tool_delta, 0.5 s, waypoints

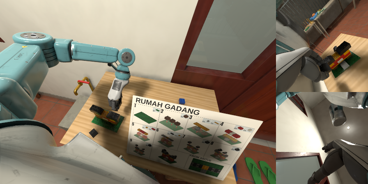R 356 157 70, 24 -38 89, -68 -72 -12, 96, tips 15 -12 123, 21 106 124, 4 106 125. L -99 450 289, 0 100 1, 35 -1 94, 26, tips 14 -27 124, 21 -67 125, 5 -68 125. Base. Head 29 52. Camera 587, 0 78 62, 100 0 0

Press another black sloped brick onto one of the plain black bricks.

R500500500t500500500i500500500m500500500 L493450514501500500485t503473491i499518494m500509497 B500500500
